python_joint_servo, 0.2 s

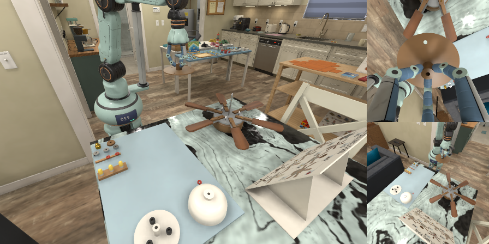R joints -30 7 84 -4 83 91, 396 216 356, 1 0 -100, 50 -87 0, 22, tips 0 -19 146, 17 9 145, -16 9 145. Torso joints 282. Base. Camera 1065 -227 574, -67 47 -57, 58 82 0
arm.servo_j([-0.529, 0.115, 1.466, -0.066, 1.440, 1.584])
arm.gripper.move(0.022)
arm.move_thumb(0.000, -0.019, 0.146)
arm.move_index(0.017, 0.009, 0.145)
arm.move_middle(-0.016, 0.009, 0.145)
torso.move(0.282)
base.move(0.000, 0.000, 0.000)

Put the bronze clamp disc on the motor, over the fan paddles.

arm.servo_j([-0.529, 0.115, 1.465, -0.067, 1.442, 1.584])
arm.gripper.move(0.007)
arm.move_thumb(0.000, -0.005, 0.139)
arm.move_index(-0.002, -0.002, 0.134)
arm.move_middle(0.000, -0.001, 0.137)
base.move(0.009, 0.034, -0.013)
